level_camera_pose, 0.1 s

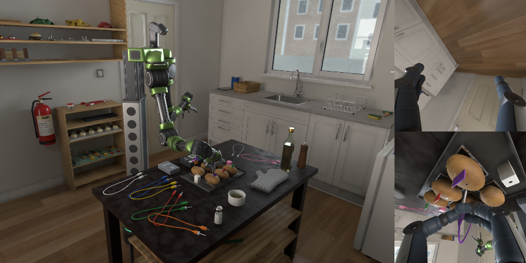R 116 677 1382, 11 78 61, -99 14 1, 0, tips 0 -8 129, 12 1 127, -12 12 131. L -61 677 2536, 30 76 58, -89 44 -11, 126, tips 0 75 145, 12 -74 147, -12 -74 147. Base. Camera 1549, 1 32 95, 100 -2 0
R529669595511578561401514501000t500500500i500500500m500500500 L485669884530576558411544489126t500500500i500500500m500500500 B500500500

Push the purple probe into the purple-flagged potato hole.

R529670594516573566402519502000t500504498i500499499m500485489
